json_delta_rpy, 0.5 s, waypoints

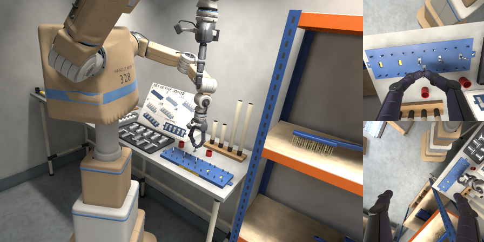R 363 -189 533, 0 0 -100, 0 100 0, 126, tips 0 -74 146, 0 74 147. L 404 134 121, 0 0 -100, -81 59 0, 1, tips 0 9 146, 0 -8 147. Base. Camera 346 -881 670, -3 92 -39, 99 7 10

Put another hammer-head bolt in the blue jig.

{"right": {"position": {"x": 0.7, "y": -1.1, "z": -0.3}, "rotation": {"roll": 0.0, "pitch": 0.1, "yaw": 0.0}}, "left": {"position": {"x": 0.8, "y": -1.0, "z": -0.2}, "grip": 0.00, "thumb": {"thumb_x": 0.0, "thumb_y": -7.3, "thumb_z": -2.8}, "index": {"index_x": 0.0, "index_y": 10.6, "index_z": -5.3}}, "base": {"forward": 58.5, "left": -36.9, "turn_left": 0.1}}
